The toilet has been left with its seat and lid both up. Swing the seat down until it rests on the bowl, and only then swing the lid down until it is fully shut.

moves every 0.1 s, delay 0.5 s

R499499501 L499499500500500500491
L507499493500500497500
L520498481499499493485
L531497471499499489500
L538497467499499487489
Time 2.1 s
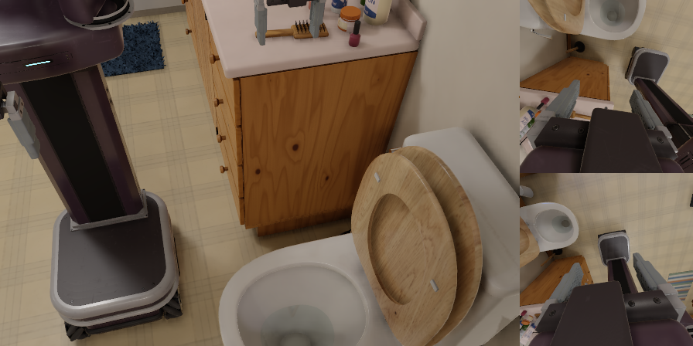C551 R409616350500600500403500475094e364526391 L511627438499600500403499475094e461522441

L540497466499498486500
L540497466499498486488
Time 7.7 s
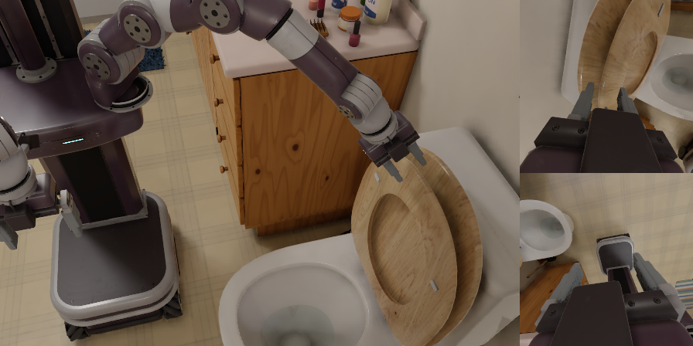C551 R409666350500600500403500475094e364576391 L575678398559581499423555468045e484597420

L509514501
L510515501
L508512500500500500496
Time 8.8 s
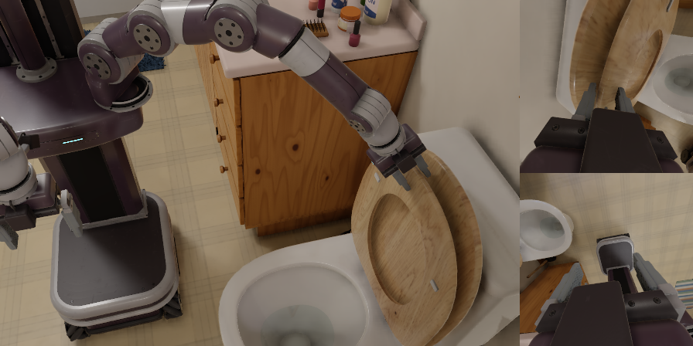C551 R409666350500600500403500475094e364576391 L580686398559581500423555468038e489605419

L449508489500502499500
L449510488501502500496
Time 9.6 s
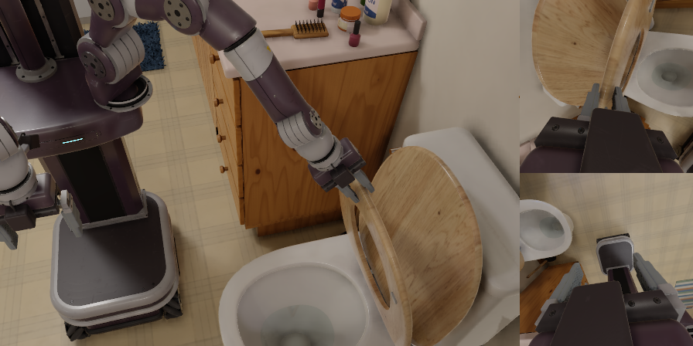C551 R409666350500600500403500475094e364576391 L549689390561579498424559473026e470596417

L456530490502502500500
L457533491502502500496e487519485
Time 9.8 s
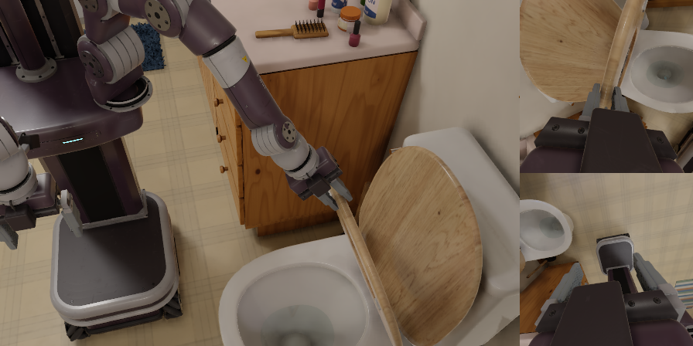C551 R409666350500600500403500475094e364576391 L539693388562578497424560475023e462597416

L460534491502502499500e490519479
L462536491501502499491e491521476
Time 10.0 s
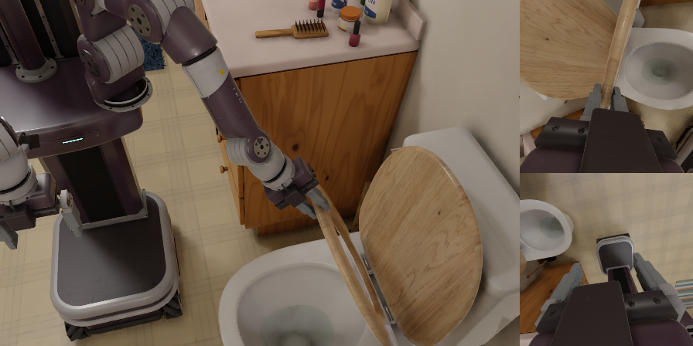C551 R409666350500600500403500475094e364576391 L528698385563578497424561477021e456600415

Re499500500 L464539491501502500497e490527476
Re500499500 L466540492501502501500e490530476
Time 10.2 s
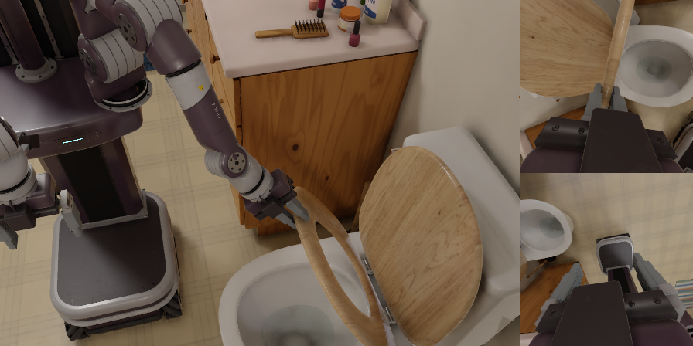C551 R409666350500600500403500475094e364576391 L518704382564577497424562478020e452604414

Re500498500 L469542493502502501500e489534476
L471544493502501501510
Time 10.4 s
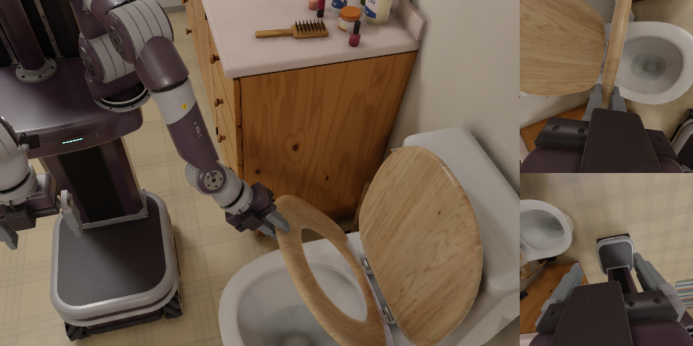C551 R409667350500600500403500475094e364577391 L509711380564577497424562481018e448608411

L474546493501501501500
L477547495501502500500
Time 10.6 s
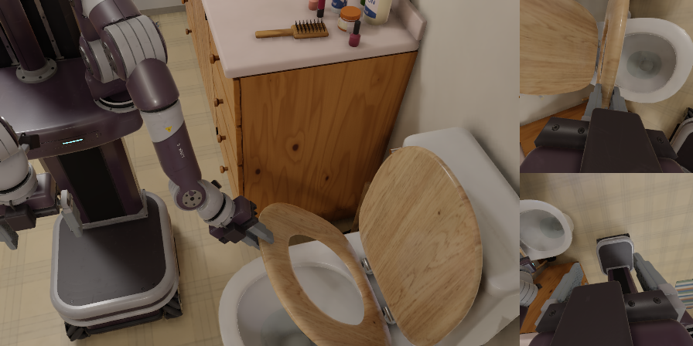C551 R409667350500600500403500475094e364577391 L501719378565576498425564483019e446613405

L480548496502502500500
L483548496502501500503
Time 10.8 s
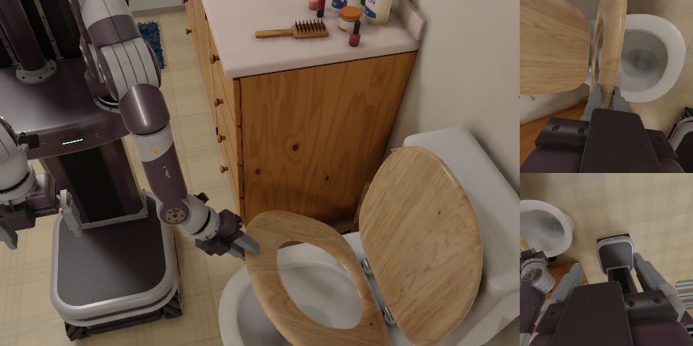C551 R409666350500600499403500475094e364577391 L493728376566575498425565485021e444620399

L486550496502501500500
L489550497502502500509
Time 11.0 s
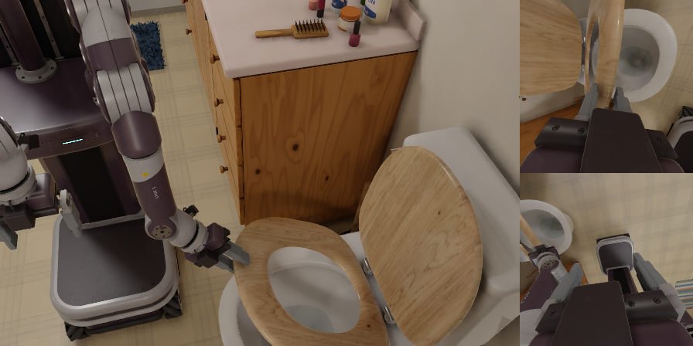C551 R409667350500600500403500475094e364576391 L487738375566575499426566487031e441629394

L493544497502502500500
L495539498
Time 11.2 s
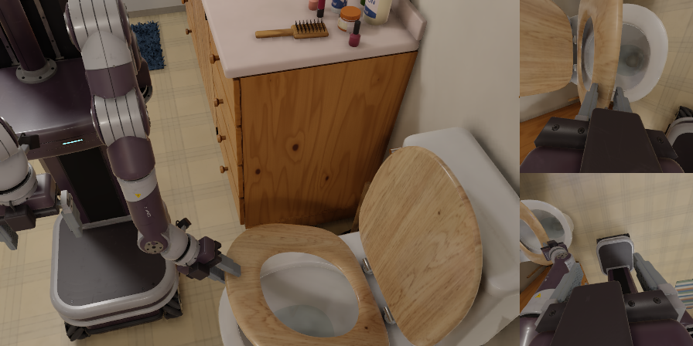C551 R409667350500600500403500475094e364576391 L482749373567575499426566488031e438639391

L496533499501501501500
L497527499501501500500
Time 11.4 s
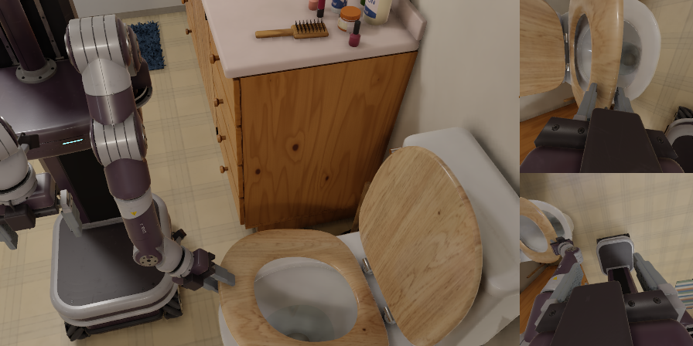C551 R409666350500600500403500475094e364576391 L479760372567574501426567490034e435650389

L498522499501500500500
L498517499500500500497
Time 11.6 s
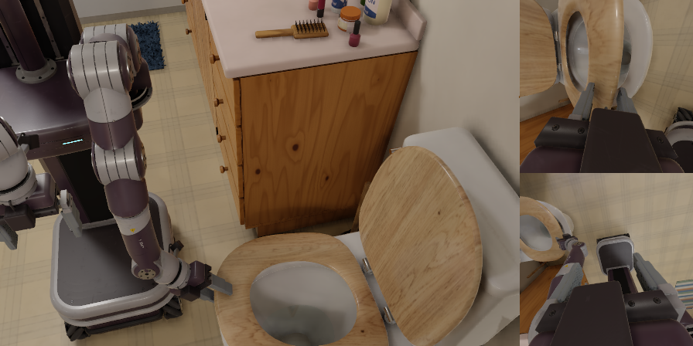C551 R409667350500600500403500475094e364576391 L476772372568574502427568492043e433662388

L497512499500501500500
L497508499500500500497
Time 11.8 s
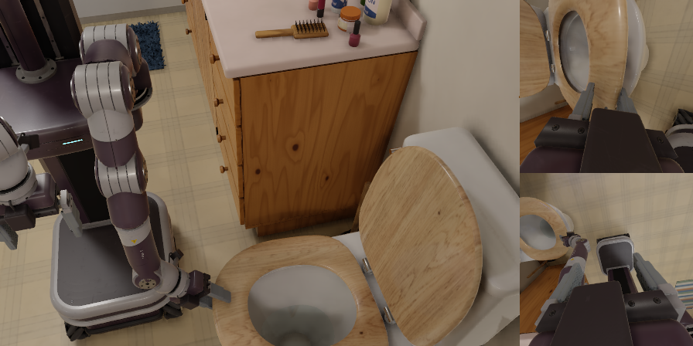C551 R409667350500600500403500475094e364576391 L475781371568573503427568493043e432672388

L497506499500500500500
L497506501
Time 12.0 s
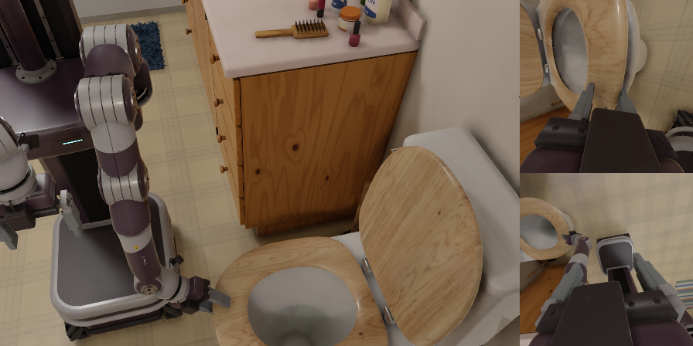C551 R409667350500600500403500475094e364576391 L475787371568573503427568495043e431679389

hold
hold
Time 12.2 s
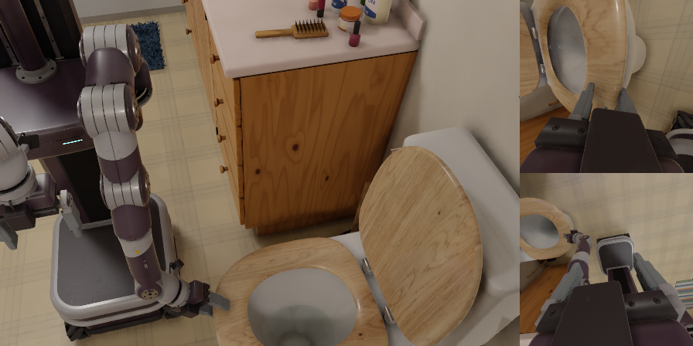C551 R409667350500600500403500475094e364576391 L474792371568573504427568495041e431684390

hold
hold
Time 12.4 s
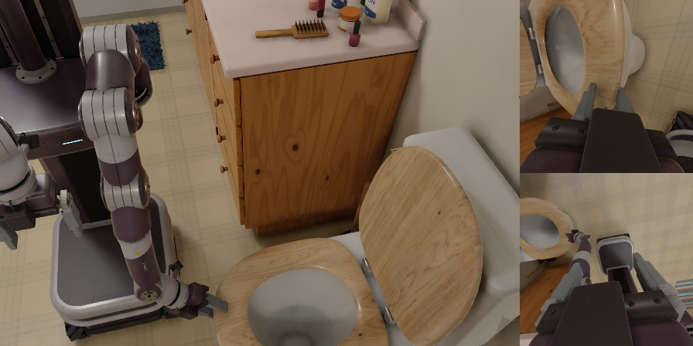C551 R409666350500600500403500475094e364576391 L473794371568573504427568495038e430686391

L500500500
L500500499
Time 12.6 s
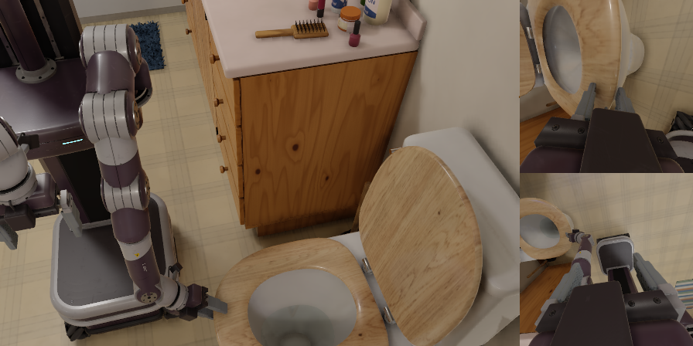C551 R409667350500600500403500475094e364576391 L473795371568573504427568496038e429688391

hold
hold
L490496500
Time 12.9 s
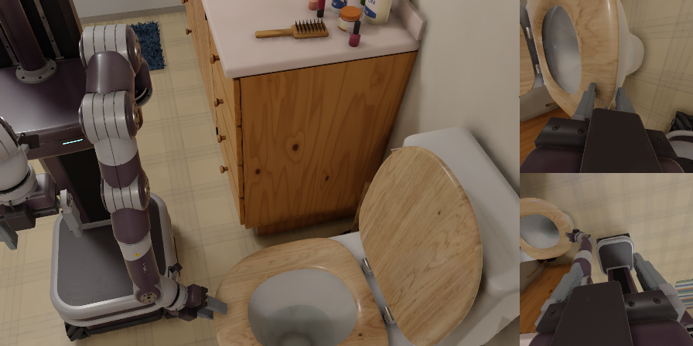C551 R409667350500600500403500475094e364576391 L473795371568573504427568496038e429688391

L482490500
L489475501
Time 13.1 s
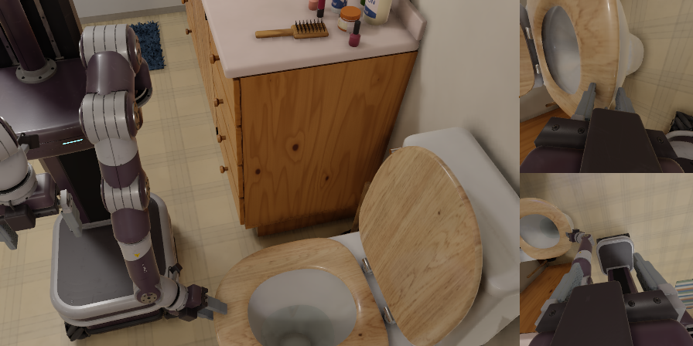C551 R409667350500600500403500475094e364576391 L473796371568573504427568496038e429688391

L501460502499499500504
L511453504499498500500
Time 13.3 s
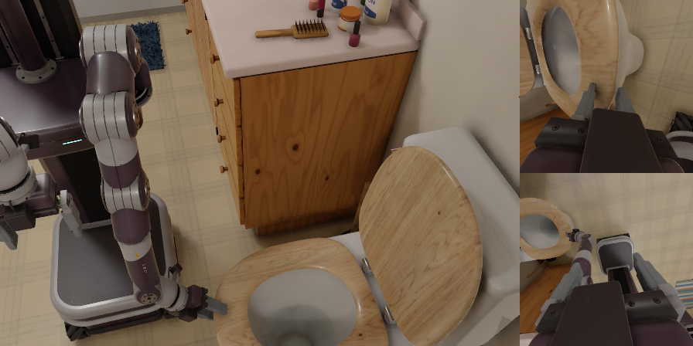C551 R409667350500600500403500475094e364576391 L473796371568573504427568496038e429688391

L518452506499497499500
L523452507499497499500
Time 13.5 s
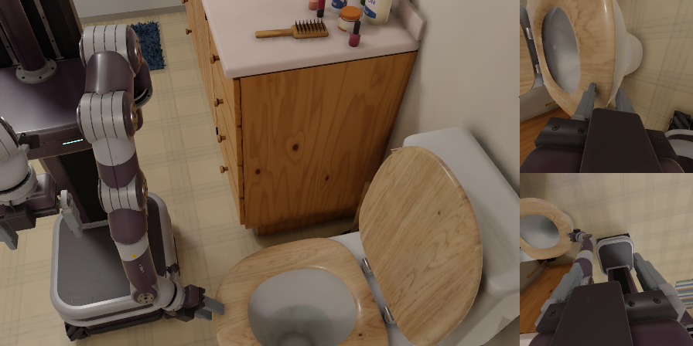C551 R409667350500600500403500475094e364576391 L470795371568573504427568496038e428687391

L525453507499497499505
Re500500500 L527455508499497499500e521456502
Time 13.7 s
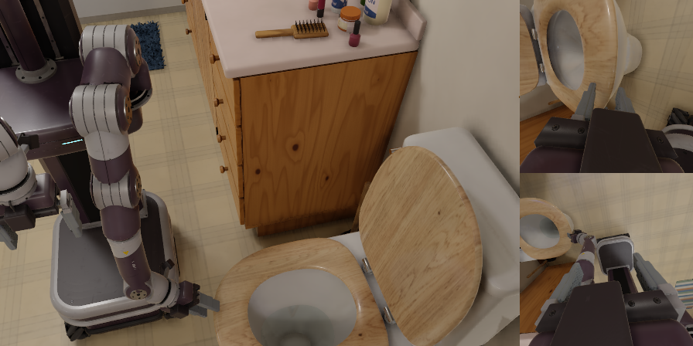C551 R409667350500600500403500475094e364576391 L468788371568573503427568495038e426682389

L529456508499497499500
L530456508499497499500
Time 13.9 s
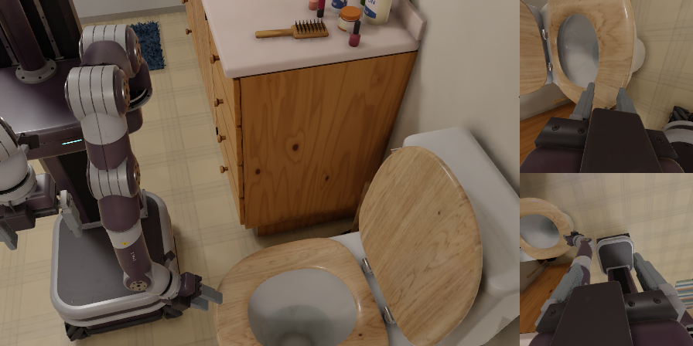C551 R409667350500600500403500475094e364576391 L471778371568573503427568494042e428671387

L531457508499498499504
L532459509499498499500
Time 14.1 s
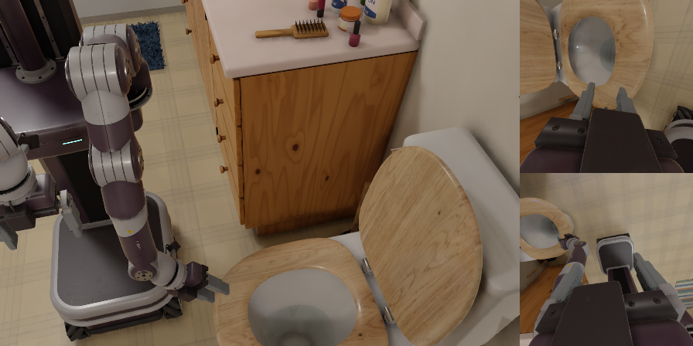C551 R409667350500600500403500475094e364576391 L476767373568573503427568492047e432660388

L533460509499497499503
L534459510499497499500
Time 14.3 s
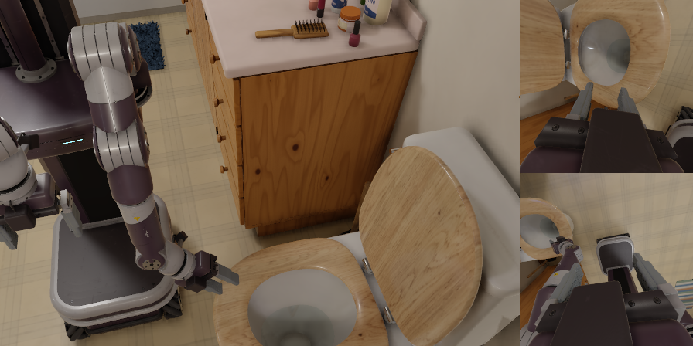C551 R409666350500600500403500475094e364576391 L482758374568574504427568489047e436650388

L535460509498497499500
L535461510
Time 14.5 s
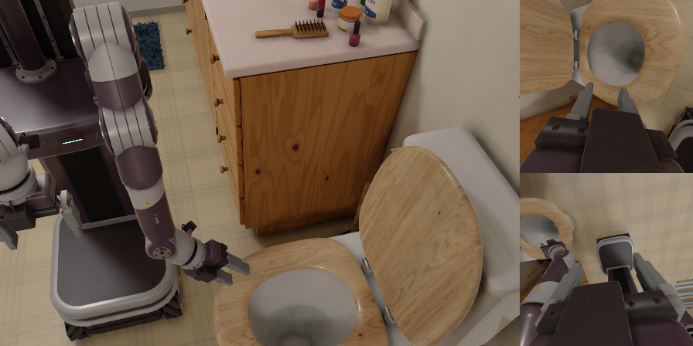C551 R409667350500600500403500475094e364576391 L489748376568574504427567487051e441641391

L536461510499498499500
L537463510499497499500
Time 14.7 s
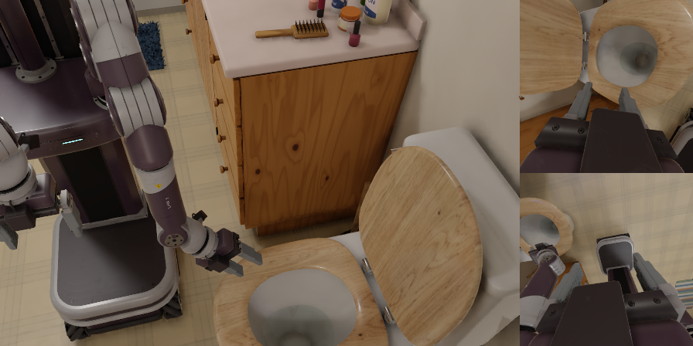C551 R409667350500600500403500475094e364576391 L496740378567574504427567486054e445633394

L537464510499497499500
L538464510498497499500
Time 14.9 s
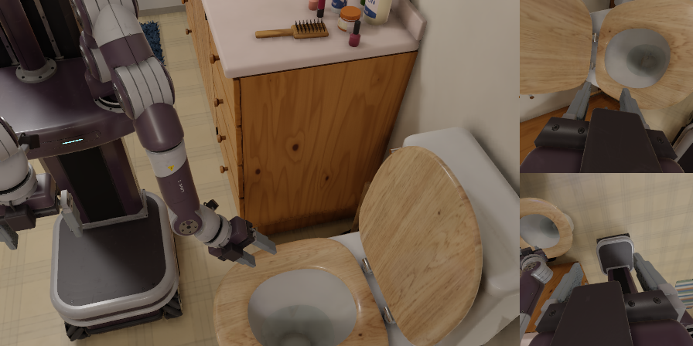C551 R409667350500600500403500475094e364576391 L503731380567574504428567484054e449626398

L538465510498498500500
L539466510498498500500
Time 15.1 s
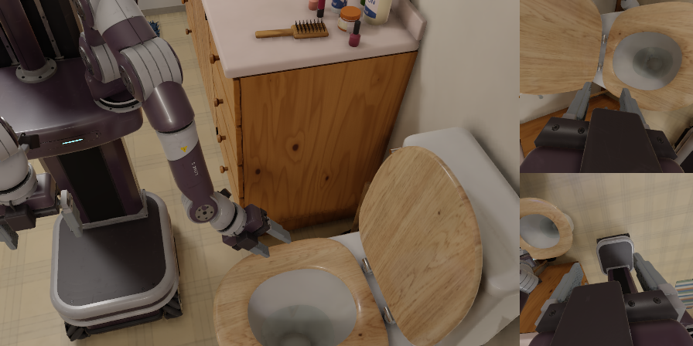C551 R409667350500600500403500475094e364576391 L511723382568574504428567482054e453619402

L539468511499498499500
L540469510499498499500
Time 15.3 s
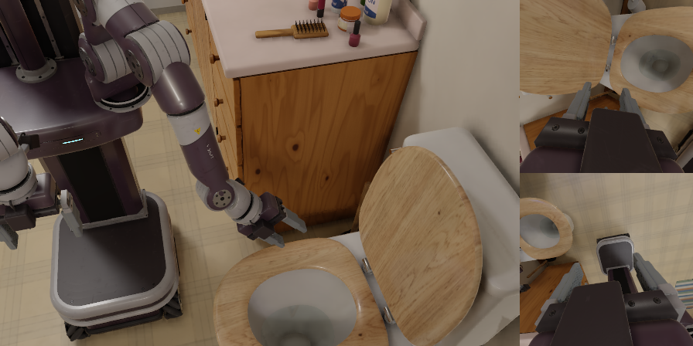C551 R409667350500600500403500475094e364576391 L520715384568573504429567480054e456614405

L541470511498498499500
L542472511498498499500
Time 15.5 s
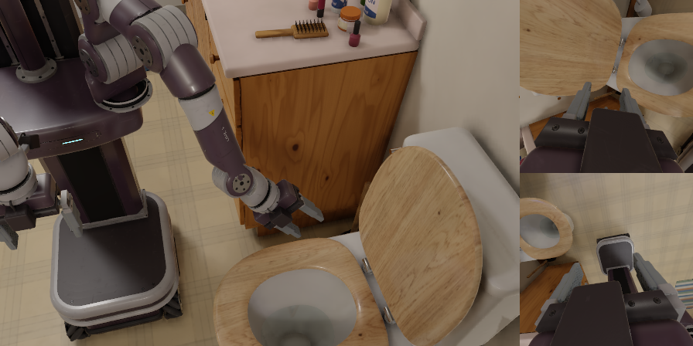C551 R409667350500600500403500475094e364576391 L528708386568574504429567477054e459609409

L543473511498497500500
L543475512
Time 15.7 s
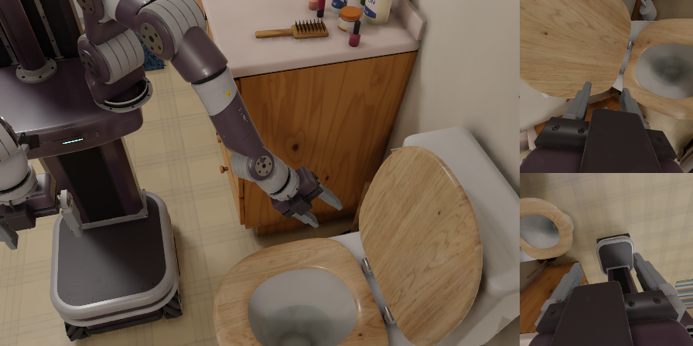C551 R409667350500600500403500475094e364576391 L537701388567574504429566476054e462605412

L545477512498498499500
L546480512498498499500
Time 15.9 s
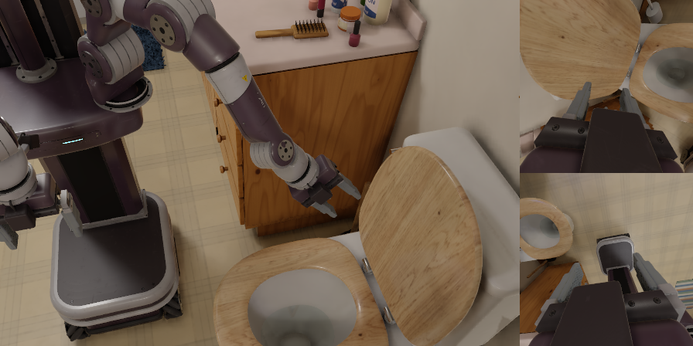C551 R409667350500600500403500475094e364576391 L546694390567574504429566474054e466602413

L545483512
L538489510499499499500
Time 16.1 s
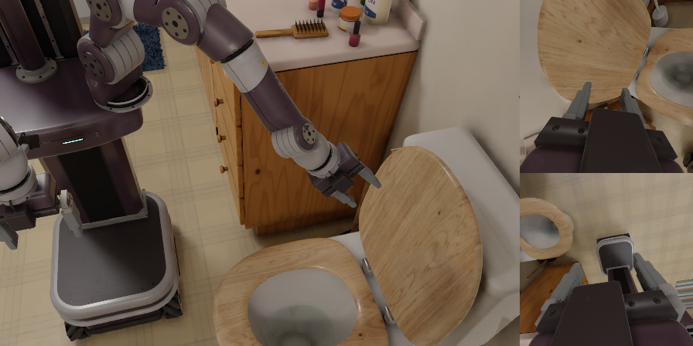C551 R409667350500600500403500475094e364576391 L556689393567574504430566472054e471599415

L530493508
L516497504
